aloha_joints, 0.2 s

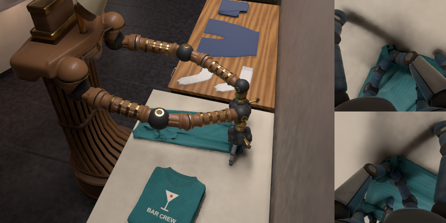R joints 11 84 -86 40 80 -80 -135, 952 -123 821, 14 1 -99, -95 28 -13, 0, tips 0 -7 180, 115 0 177, 0 11 177, -115 0 177. L joints 10 85 -90 44 82 -81 -163, 932 87 821, 12 1 -99, 95 -29 11, 0, tips 0 8 180, 115 0 177, 0 -10 177, -117 0 177. Torso joints 190. Base. Camera 814 -1178 2131, -18 67 -72, 96 26 0
[0.178, 1.489, -1.564, 0.763, 1.434, -1.416, -2.841, 0.00, 0.000, 0.008, 0.180, 0.115, 0.000, 0.177, 0.000, -0.010, 0.177, -0.117, 0.000, 0.177, 0.198, 1.466, -1.498, 0.700, 1.388, -1.403, -2.352, 0.00, 0.000, -0.007, 0.180, 0.115, 0.000, 0.177, 0.000, 0.011, 0.177, -0.115, 0.000, 0.177, 0.190, 0.000, 0.000, 0.000]

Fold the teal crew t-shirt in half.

[0.203, 1.510, -1.588, 0.822, 1.456, -1.420, -2.807, 0.00, 0.000, -0.021, 0.159, 0.115, 0.000, 0.177, 0.000, 0.024, 0.151, -0.116, 0.000, 0.177, 0.224, 1.475, -1.495, 0.755, 1.387, -1.426, -2.324, 0.00, 0.000, 0.022, 0.159, 0.115, 0.000, 0.177, 0.000, -0.023, 0.151, -0.115, 0.000, 0.177, 0.191, 0.000, 0.000, 0.000]
